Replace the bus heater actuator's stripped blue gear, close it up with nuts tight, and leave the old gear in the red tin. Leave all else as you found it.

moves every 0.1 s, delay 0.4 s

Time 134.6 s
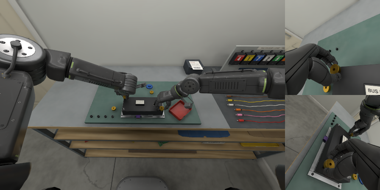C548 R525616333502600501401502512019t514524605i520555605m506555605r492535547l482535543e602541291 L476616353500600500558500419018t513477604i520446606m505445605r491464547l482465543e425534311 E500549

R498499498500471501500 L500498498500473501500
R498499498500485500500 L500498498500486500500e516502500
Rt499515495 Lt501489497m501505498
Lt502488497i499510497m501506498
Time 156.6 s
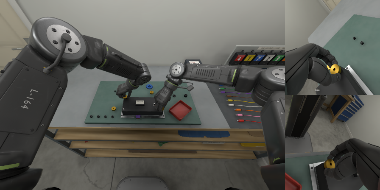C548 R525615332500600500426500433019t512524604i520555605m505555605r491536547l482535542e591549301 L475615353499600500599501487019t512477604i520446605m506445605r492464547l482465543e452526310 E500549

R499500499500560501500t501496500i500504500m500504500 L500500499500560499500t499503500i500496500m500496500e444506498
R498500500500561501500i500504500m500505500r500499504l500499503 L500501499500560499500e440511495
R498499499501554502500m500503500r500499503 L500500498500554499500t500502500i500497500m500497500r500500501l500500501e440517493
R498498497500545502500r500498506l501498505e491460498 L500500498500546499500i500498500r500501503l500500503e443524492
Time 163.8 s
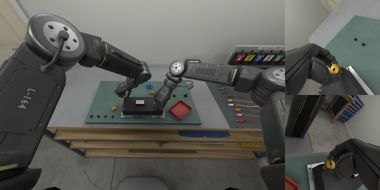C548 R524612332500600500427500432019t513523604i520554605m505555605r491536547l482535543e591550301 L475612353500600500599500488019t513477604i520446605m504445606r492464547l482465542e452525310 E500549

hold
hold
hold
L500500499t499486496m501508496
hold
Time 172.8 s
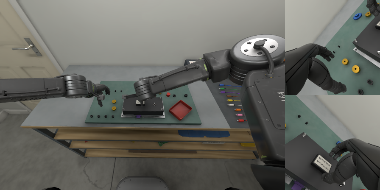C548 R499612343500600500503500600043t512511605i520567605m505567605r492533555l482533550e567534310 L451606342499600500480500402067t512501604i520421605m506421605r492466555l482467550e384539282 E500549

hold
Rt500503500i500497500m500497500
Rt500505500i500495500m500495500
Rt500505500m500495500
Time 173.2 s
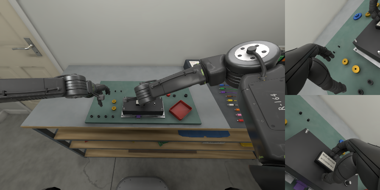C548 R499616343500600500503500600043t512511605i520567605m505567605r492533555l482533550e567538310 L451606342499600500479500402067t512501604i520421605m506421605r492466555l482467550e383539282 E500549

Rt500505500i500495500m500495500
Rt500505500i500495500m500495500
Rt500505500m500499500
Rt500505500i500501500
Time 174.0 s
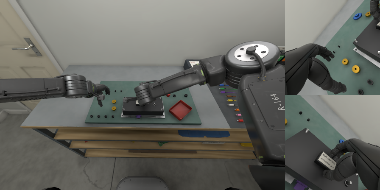C548 R499616342500600500503500600028t512520605i520560605m505561606r492533555l482533550e567538310 L451606342499600500479500402067t512501604i520421605m506421605r492466555l482467550e383539282 E500549

Rt503528489i498485496m499484494
Rt503528489i498485496r500500498l500500498
Rr500500498l500500498
R501499499r500500498
Rr500500498l500500498
hold
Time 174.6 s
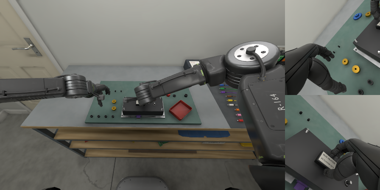C548 R499616342500600500503500600024t512522604i520559605m505559605r492534553l482533548e567538310 L451606342499600500480500402067t512501604i520421605m506421605r492466555l482467550e384539282 E500549

Rr500500498l500501498
hold
hold
Rr499501499l500501499
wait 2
R501495499
R501490499t502528489r500501499l500500499e499493499
R501485499e501488498
R501481499
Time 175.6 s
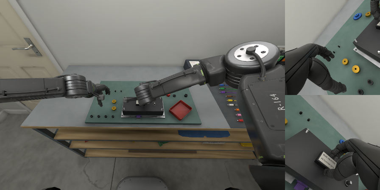C548 R499616343500600500503500600024t512522604i519559605m505559605r491534548l482535544e567538310 L451606342499600500480500402067t512501604i520421605m506421605r492466555l482467550e383539282 E500549

R501474499
R501469499
R501469499
R501475499
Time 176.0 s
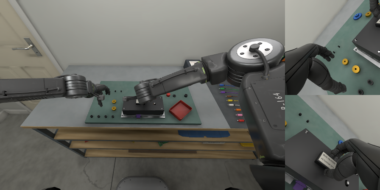C548 R499614342500600500503500600024t512522604i519559605m505559605r491535547l482535543e567536310 L451606342499600500480500402067t512501604i520421605m506421605r492466555l482467550e383540282 E500549

R501484499
hold
hold
hold
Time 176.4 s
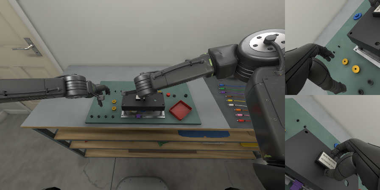C548 R499604343499600500503500600024t512522604i519559605m505559605r491535547l482535543e568531308 L451606342499600500479500402067t512501604i520421605m506421605r492466555l482467550e383540282 E500549

hold
R505495503
R511492509
R523493519e516496494
R534495529
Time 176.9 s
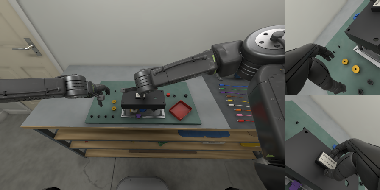C548 R499602343500600500503500600024t512522604i519559605m505559605r491535547l482535543e569529308 L451606342499600500479500402067t512501604i520421605m506421605r492466555l482467550e384540282 E500549

R544497540
R551498547
R555499550e528508491
R556499550501500499500e523507492
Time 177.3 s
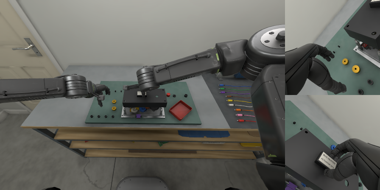C548 R502600346500600500503500600024t512522604i519559605m505559605r491535547l482535543e572529307 L451606342499600500479500402067t512501604i520421605m506421605r492466555l482467550e384540283 E500549

R556499550e518508494
R556498550e514511496
R555499550e509514499
R552500547e504514501
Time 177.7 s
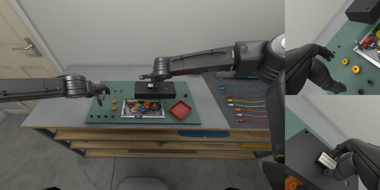C548 R520600362499600499503501600024t512522604i519559605m505559605r491535547l482535543e583531303 L451606342499600500480500402067t512501604i520421605m506421605r492466555l482467550e383539282 E500549

R544504540
R535511531
R524522521
R515533514
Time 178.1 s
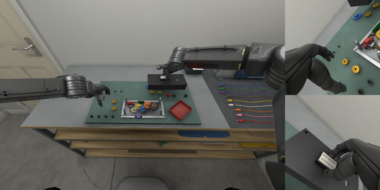C548 R536600377500600499503501600024t512522604i519559605m505559605r491535547l482535543e587533301 L451606342499600500479500402067t512501604i520421605m506421605r492466555l482467550e383540282 E500549

R507539507
R503540502
R500533499e491516505
R499524498e492513505
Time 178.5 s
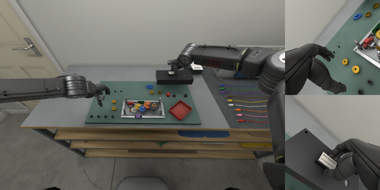C548 R550603389500600499503501600024t512522604i519559605m505559605r491535547l482535543e587539302 L451606342499600500479500402067t512501604i520421605m506421605r492466555l482467550e383540282 E500549

R500513498e494506503 L500499498
R500505498e497506502
Re498503501
hold
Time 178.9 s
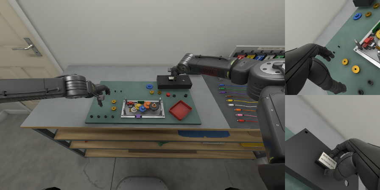C548 R552616391500600500503500600024t512522604i519559605m505559605r491535547l482535543e585546304 L451606342499600500480500402067t512501604i520421605m506421605r492466555l482467550e383540282 E500549

hold
hold
hold
hold
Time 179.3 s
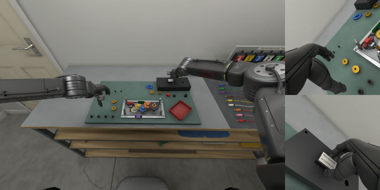C548 R552620391500600500503500600024t512522604i519559605m505559605r491535547l482535543e584548305 L451606342499600500480500402067t512501604i520421605m506421605r492466555l482467550e383540282 E500549

hold
R499498498
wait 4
R501499498t502515496i500492498m500492498
Rt501500500i500499500m500499500
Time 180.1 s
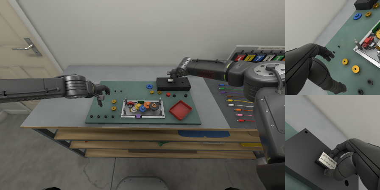C548 R551620391500600500503500600024t512522604i519559605m505559605r491535547l482535543e584548305 L451606342499600500480500402067t512501604i520421605m506421605r492466555l482467550e383540282 E500549

Rt500499500i500501500m500501500
R500499499t500499500i499502500m500502500
Rt500499500i500503500m500502500
Rt500498500i500503500m500503500
Rt500490500i500508500m500508500r500499503l500499503
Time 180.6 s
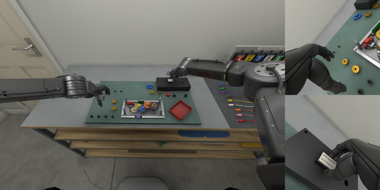C548 R552620391500600500503500600026t512521605i520559605m505560606r491535547l482535543e584548305 L451606342499600500479500402067t512501604i520421605m506421605r492466555l482467550e383540282 E500549

Rt500492500i500506500m500506500
Rt501494500i500503500r500499506l501499505
hold
Rl500500502
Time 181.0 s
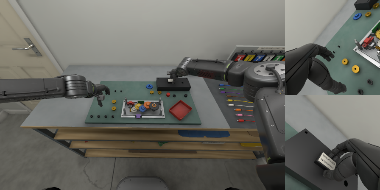C548 R552620391500600500503500600031t512519605i520562605m505562606r491535547l482535543e584548305 L451606342499600500480500402067t512501604i520421605m506421605r492466555l482467550e383540282 E500549

Rr500500502l500500501
Rr500500502l500500501
hold
R500494498m500499500l500500501
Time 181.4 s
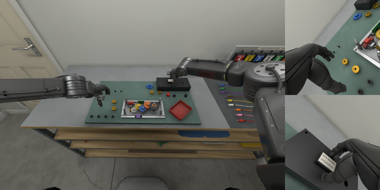C548 R551620391500600500503500600044t512511605i519568605m505568606r492534553l482534547e584548305 L451606342499600500479500402067t512501604i520421605m506421605r492466555l482467550e383540282 E500549

R500485498
R501475496500499500500t500503500i500499500m500498500l501499501
R503466491500498500500t501512498i500494499m500494498r500500499l501499500
R505466481500496500500t500501500i500499500m500498500r500500501l501499501e520478487 L507499499
R509472469500496500500t500509499i500494500m500494499r500500499l500500499e528478481 L518499499e511494515
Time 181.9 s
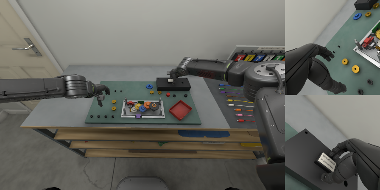C548 R551619391500600500503500600044t513511605i519567605m505568606r492534555l482534549e584548305 L451606342499600500480500402067t512501604i520421605m506421605r492466555l482467550e383540282 E500549

R513482455500495500500t499498501i500499501m501499501r500500501l500500501e537481474 L536499499e525493529
R517492443500495500500t500507499i500497499m500497499r500500499l500501500e544487466 L554499499e538492541
R519497434500495501500t500499500i500499500m500499500r500500501l500500501e547493459 L569499499500500499500e550494549
R520500429499494501500e547498454 L577499499e560496550
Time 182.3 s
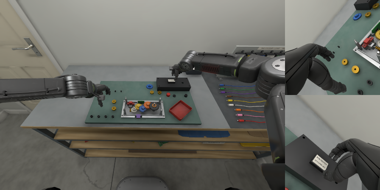C548 R552609388500600500500500600035t513517604i520564605m505564605r492534555l482533550e588543302 L452606342499600500479500402067t512501604i520421605m506421605r492466555l482467550e384539283 E500549

R520500429499494501500t500501500e545504451 L580499498e567499547
R518500431499494500500t501511498i500495499m500496499r500500498l500500499e542514449 L581498498e572502542
R516500438499495500500t500500501i500499500m501500500r500500499l501500500 L579499498e573504535
R513500447499496500500t500507498i500495499m500496499r500500499l500500499 L576499498500500499500e570504527
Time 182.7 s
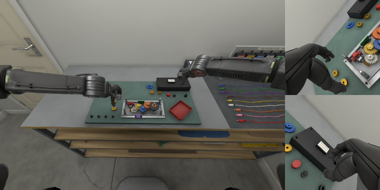C548 R557606369500600502494499600028t513520604i519561605m505561605r492534555l482533550e602537291 L470606342499600500480500402067t512501604i520421605m506421605r492466555l482467550e394537294 E500549

R510500460t499496501i500500501m500500501r500500501l500500501 L566501498e563505519
R506500472499498500500m500499501 L554502499
R503500483 L537506499
L522511499
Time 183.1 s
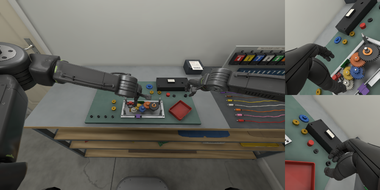C548 R563606347500600501488499599023t513524604i520559605m505559604r492534555l482533550e616540274 L496606341499600500480500402067t512501604i520421605m506421605r492466555l482467550e417537309 E500549

L510513499
hold
hold
Rl500500499
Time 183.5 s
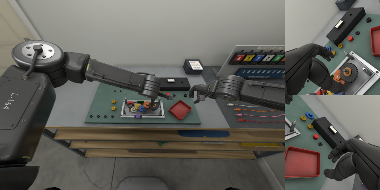C548 R565606338500600501486499599024t512521604i520558606m505558605r492534556l482533551e621543264 L515608341500600499480499402067t512501604i520421605m506421605r492466555l482467550e437539314 E500549

hold
hold
hold
hold
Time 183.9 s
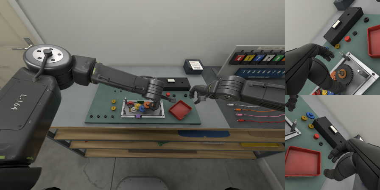C548 R565606338500600500486500599024t512521604i520558606m505558605r492534556l482533550e621543264 L516610340500600500480500402067t512501604i520421605m506421605r492466555l482467550e439541314 E500549

R498500499 L497499500
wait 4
L499509499
L499518498
L499523498
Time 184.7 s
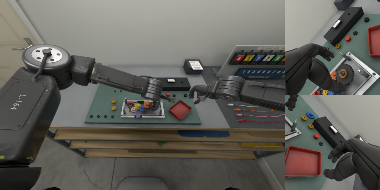C548 R565606338500600500486500599024t512521605i520558606m505558605r492534556l482533550e621543264 L516610341500600500480500402067t512501604i520421605m506421605r492466555l482467550e439541314 E500549

L499522498e503511501
L498519499
L498516499
L499510499
hold
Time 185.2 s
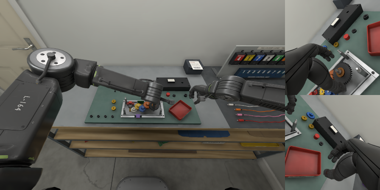C548 R565606338500600500486500599024t512521605i520558606m505558605r492534556l482533550e621543264 L516615341500600500480500402067t512501604i520421605m506421605r492466555l482467550e439544315 E500549

L499501499
Lt500496500i500504500m500503500
Lt500494500i500506500m500505500
Li500506500m500505500
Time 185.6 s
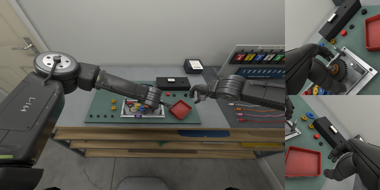C548 R565605338500600501486499599024t512521605i520558606m505558605r492534556l482533550e621543264 L515620341500600500480500402067t512501604i520421605m506421605r492466555l482467550e440546315 E500549

Lt500494500i500506500m500505500
Lt500494500i500506500m500505500
Li500501500m500505500
Lt500498500i500501500m500501500
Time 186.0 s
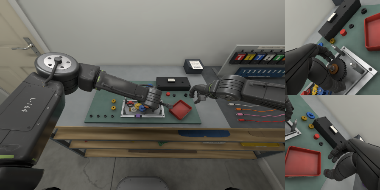C548 R565605338500600500486500599024t512521605i520558606m505558605r492534556l482533550e621543264 L515620341500600500480500402059t512497604i520425605m506424605r492466555l482467550e440546315 E500549

Lt501493500i499504500m500502500r500500499
Lt501489500i499507500m500504500r500500497l500500498
Lm500505499l501500498
Lt501489499i500507500m500506499
Lr500500498l501499498
Lr500500498l500500498
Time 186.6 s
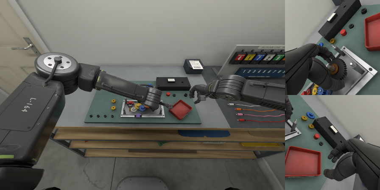C548 R565605338500600500486500599024t512521605i520558606m505558605r492534556l482533550e621543263 L515620341500600500480500402053t512493604i520428605m506427605r492466555l482467550e440546315 E500549

Lr500500498l500500498
hold
Lr500500498l500500498
hold
